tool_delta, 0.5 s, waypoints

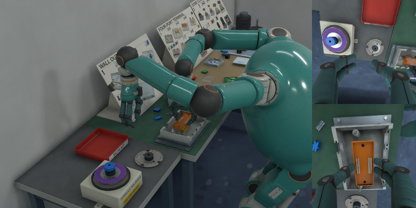R 70 889 1411, -1 100 1, 88 1 -47, 41, tips 0 -30 145, 12 29 147, -12 29 147. L -118 733 1175, 0 100 0, 42 0 91, 36, tips 0 27 146, 12 -26 147, -12 -26 147. Base. Camera 955, -3 50 87, 100 5 0

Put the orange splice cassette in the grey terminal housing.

R500499506499499500485t500510498i500493499m500493498 L500500500500500500501t500500500i500500500m500500500 B500500500
